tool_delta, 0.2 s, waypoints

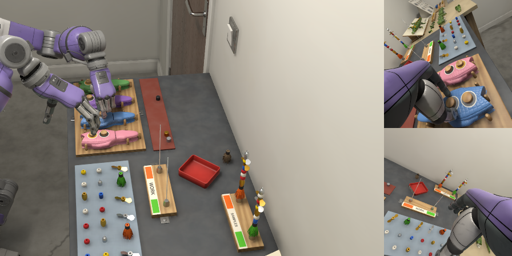R -245 786 929, 0 100 0, 100 0 -7, 96, tips 15 -12 123, 21 106 124, 4 106 125, -13 107 122. L -234 1029 1274, 0 100 0, -44 0 90, 15, tips 15 -26 124, 15 -67 125, 7 -43 74, -10 -40 66. Base. Camera 1088, 4 65 76, 100 -6 0

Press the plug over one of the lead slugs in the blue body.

L500500500500500500493t500495500i500505500m500500500r500500500 B500500500
